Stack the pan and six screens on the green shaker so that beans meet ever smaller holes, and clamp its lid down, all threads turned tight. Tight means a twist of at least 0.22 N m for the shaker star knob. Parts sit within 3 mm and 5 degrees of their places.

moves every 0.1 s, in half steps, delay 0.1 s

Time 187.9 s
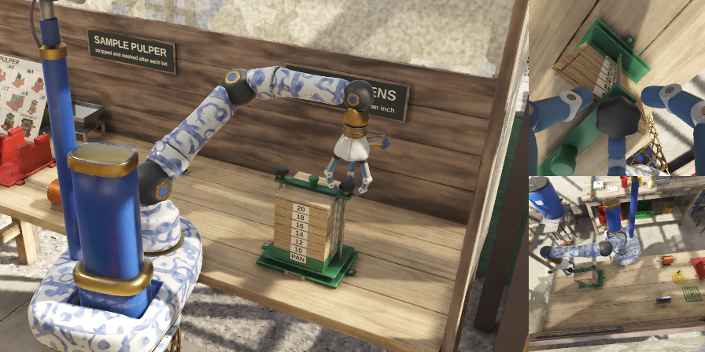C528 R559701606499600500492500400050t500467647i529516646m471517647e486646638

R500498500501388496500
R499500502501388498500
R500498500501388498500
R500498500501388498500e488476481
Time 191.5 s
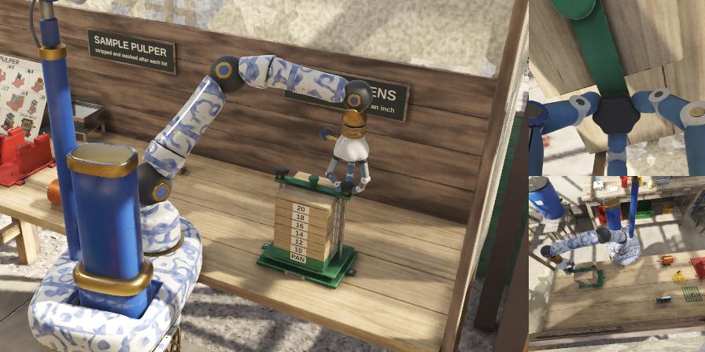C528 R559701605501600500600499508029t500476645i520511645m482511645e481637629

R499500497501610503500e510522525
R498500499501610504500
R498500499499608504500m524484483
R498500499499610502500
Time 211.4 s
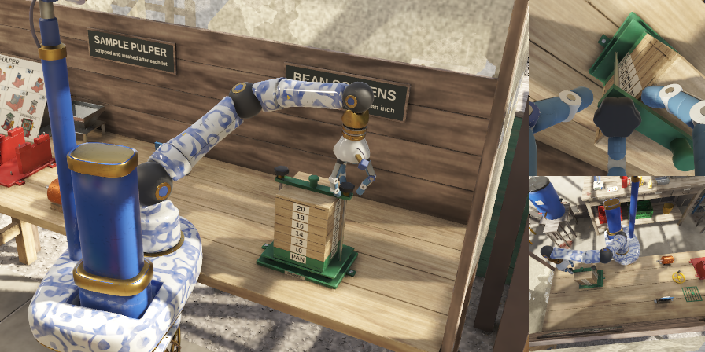C528 R559702605499600500403499524050t500467646i529517647m471517646e491657644

R499498502501390496500
R499498502499388497500
R500498500499388497500e488476491
R500500500501388498500
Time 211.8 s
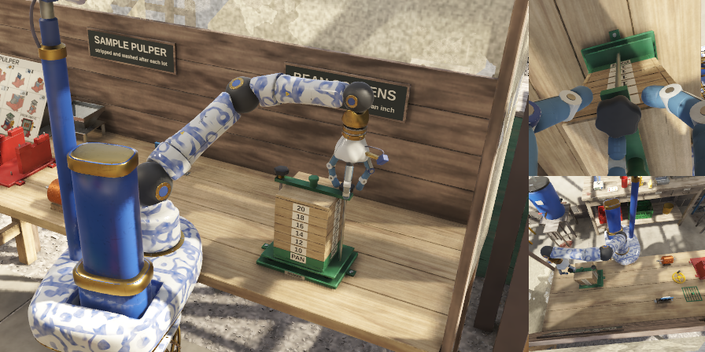C528 R559702606500600500414500449051t500467647i529517647m471517646e488653642

R500500500501388498500
R500498500501390498500e488476487
R497498501501390498500
R499500502501388498500e488478485
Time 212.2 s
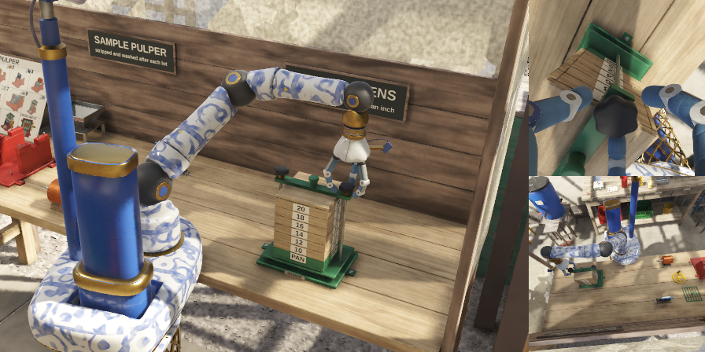C528 R559702606499600499477499403051t500467647i529517647m471517646e486647639

R500500500501388496500
R500500500501388498500
R500498500501388498500e490476481
R500498500501388498500
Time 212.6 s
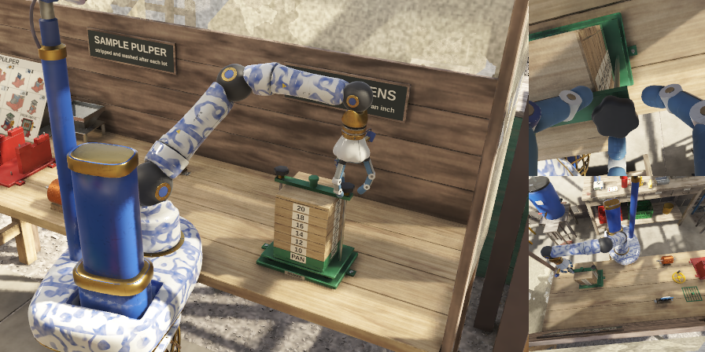C528 R559702606500600499546499411050t500467647i529517647m471517646e484643636

R500498500501388498500
R500498500501388498500e491478478
R498498499501388498500
R499500502501388498500
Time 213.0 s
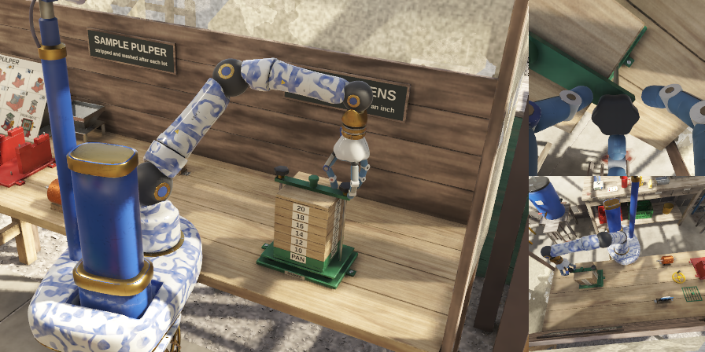C528 R559702605500600499598500481050t500467647i529517647m471517646e481637630

R500498500501390498500
R500498500501388498500e494486476
R499500502501388498500
R499500502501388498500
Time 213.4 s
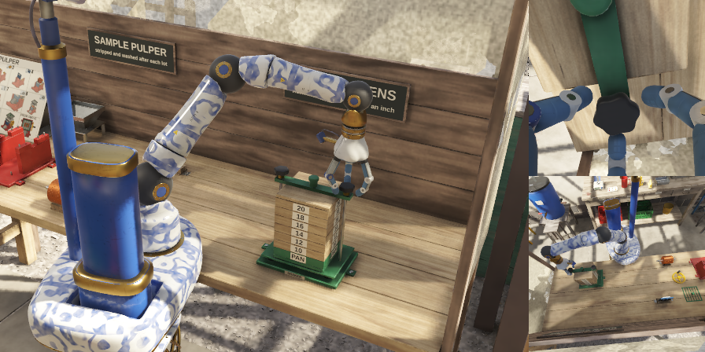C528 R559702606500600500582500558050t500467647i529517647m471517646e480634625

R500498500501390498500
R500498500501390498500t500504500i496498500m503498500
R500498500501390498500t500506498i492495497m506496498e499492480
R500500500501406498500t500502500i498499500m501500500
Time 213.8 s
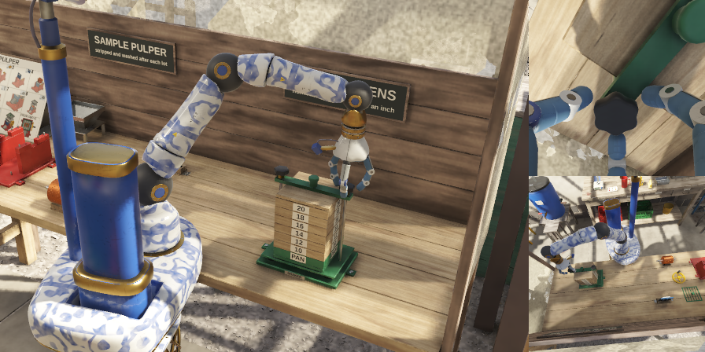C528 R559702606500600500515500599047t500469647i527516647m472516646e479631619

R500500500500446500500t500505500i496498500m503498500
R500498500500482500500i498499501m502499501
Rt500505500i496498500
R498500499t500505500i496497500m504498500
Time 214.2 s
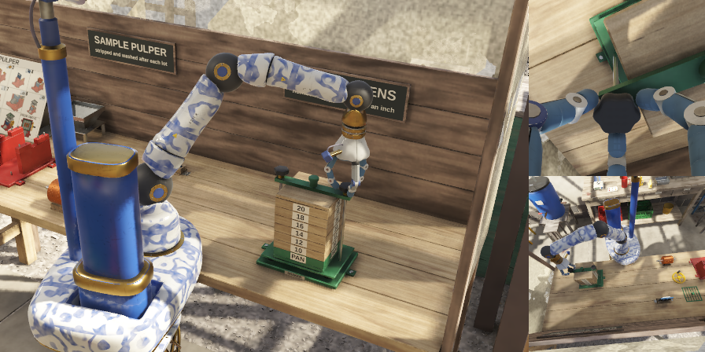C528 R559702606500600500481500598037t500474647i523513647m476514646e479631618

Rt500501500i496497500m504498500
Ri501500500m504498500
Rm504498500
Rt500507498i492495497m506496498
Rt500516493i480489490m516490491
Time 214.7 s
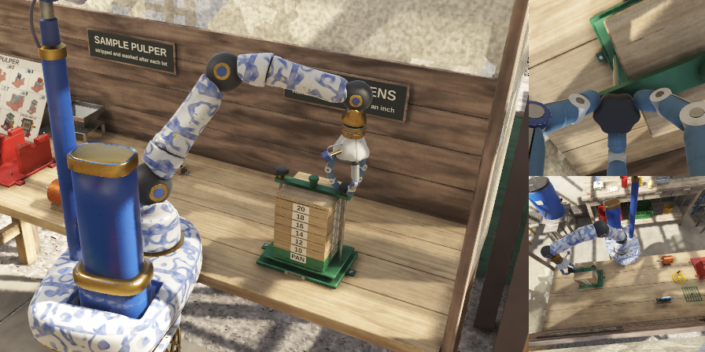C528 R559702606500600500481500598033t500475647i522513647m480512647e479631618

Rt500518492i478487489m519489489
Rt500520491i477486487m522487487
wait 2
R500498500500544500500
R500500500499590502500
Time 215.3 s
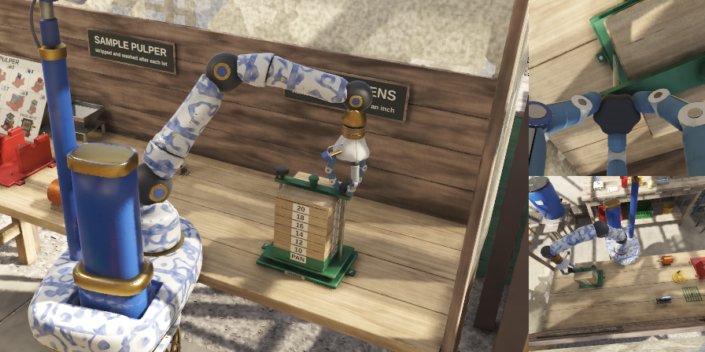C528 R559702605500600500484500599029t500477646i520512646m481511646e479631618

R500500500499610502500t500520491i475485486m523486486
R500500500499610502500t500522489i473483483m525484484e505512527
R500500500499612502500t500525487i470482480m528482481
R500500500499612502500t500526486i469481478m529482479
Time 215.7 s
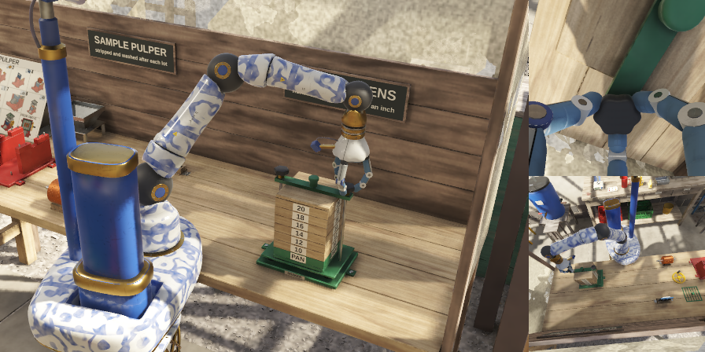C528 R559702605500600500566500575029t500477646i520511646m481511646e480633624

R500500500499612502500e505518527
R500500500499612502500
R500500500499612502500
R500500500499610502500e508520526
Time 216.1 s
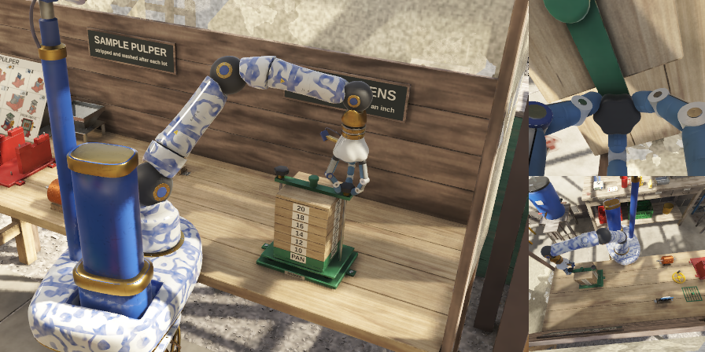C528 R559702605500600500600500504029t500477646i520511646m482511645e481637629

R500500500499610502500
R500500500499612502500
R500500500499612502500e509524527
R500502500499612502500
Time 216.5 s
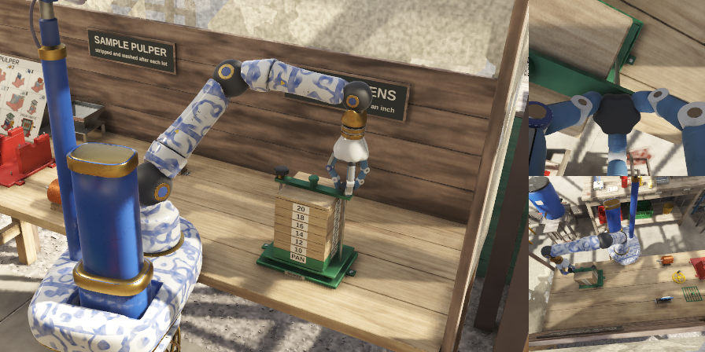C528 R559702605500600500579500439029t500477646i520511646m481511645e482640633

R500502500499612502500m528481480
R500500500499612502500e513528522
R500502500499612504500
R500502500501612504500
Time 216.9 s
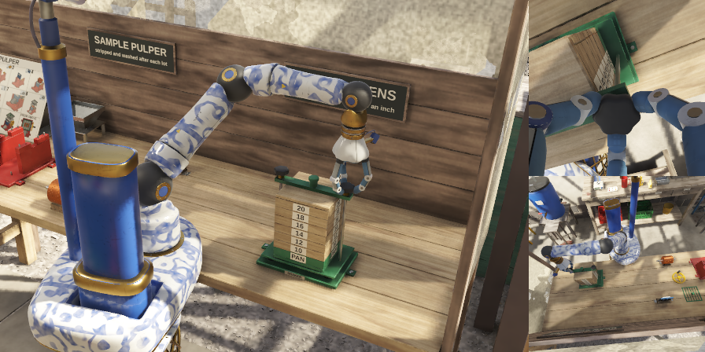C528 R559702605500600499501499400029t500477646i520511646m481511645e485647639

R500502500501612503500e514528516
R500500500499612502500
R502502501499610502500
R502502501499610502500e515528512
